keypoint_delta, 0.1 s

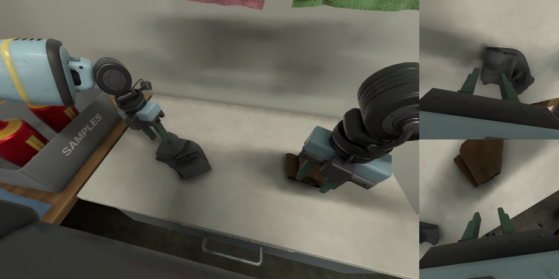R 226 324 154, 0 100 0, 80 0 -60, 39. L -162 381 331, 27 96 -4, 90 -26 -36, 45. Base. Head 12 50. Camera 1219, 0 77 64, 100 0 0

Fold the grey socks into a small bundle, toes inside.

R500500500 L498512497501502513489501506 B500500500 E501500
